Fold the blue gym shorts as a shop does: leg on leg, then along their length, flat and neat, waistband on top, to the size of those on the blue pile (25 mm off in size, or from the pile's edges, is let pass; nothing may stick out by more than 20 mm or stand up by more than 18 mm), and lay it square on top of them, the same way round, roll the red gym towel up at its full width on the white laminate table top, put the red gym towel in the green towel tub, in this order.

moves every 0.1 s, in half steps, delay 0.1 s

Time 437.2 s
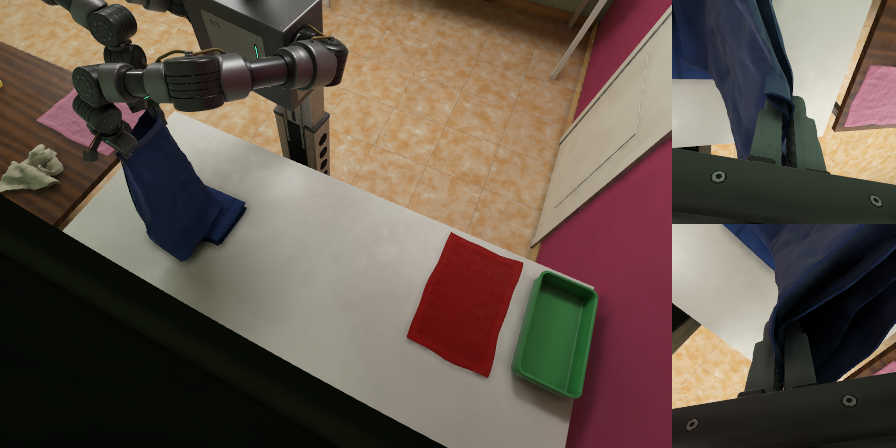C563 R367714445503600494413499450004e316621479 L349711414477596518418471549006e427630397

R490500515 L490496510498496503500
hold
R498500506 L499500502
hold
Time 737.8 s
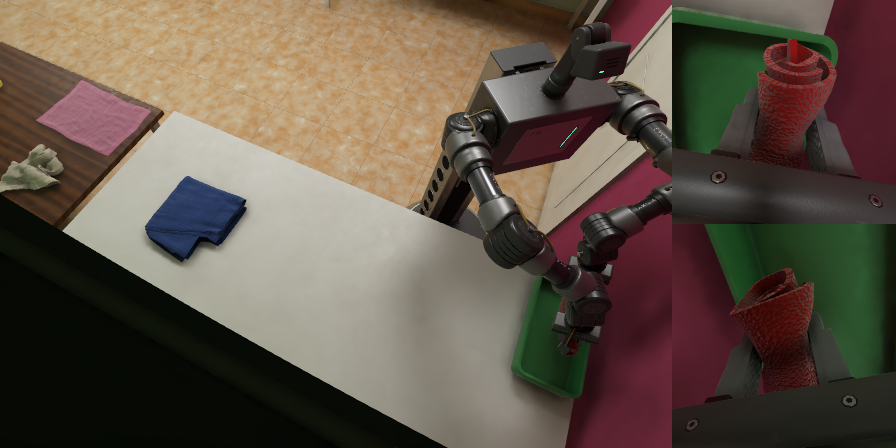C563 R674783293532593483417536543034e604696338 L696783335532593484583464457035e717685372

R519544426501498502500 L519542428501498502500
R516554453501498504500 L514554452501498504500
R512556476501500504500 L510560476501500504500
R506558491 L506560493501500504500
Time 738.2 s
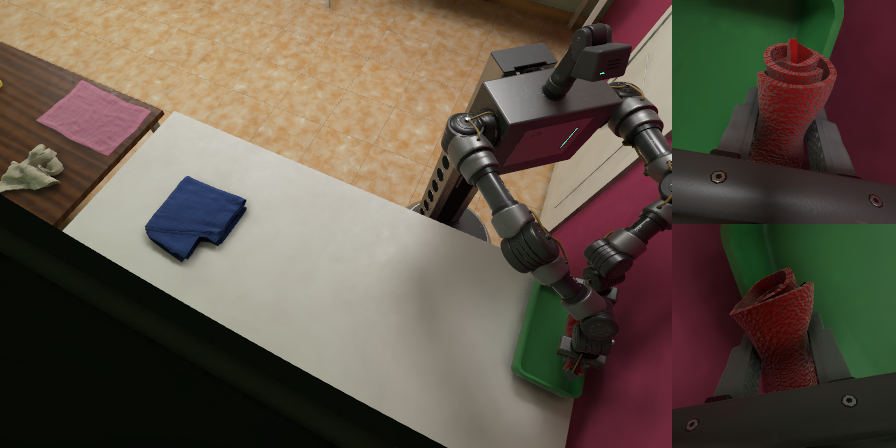C563 R678794281530594485416533542034e619708340 L699794324530594486584467458035e715695369

R502556499499500502500 L502556499e508552494
R501540498 L500538500
L499518502
hold
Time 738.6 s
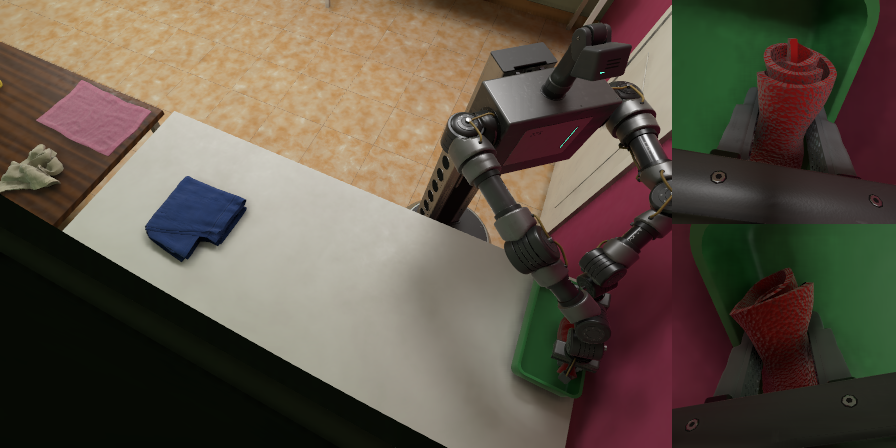C563 R678802281529595486415533542034e623715341 L699802323529595486585468458035e716702368

hold
R500498502
hold
hold
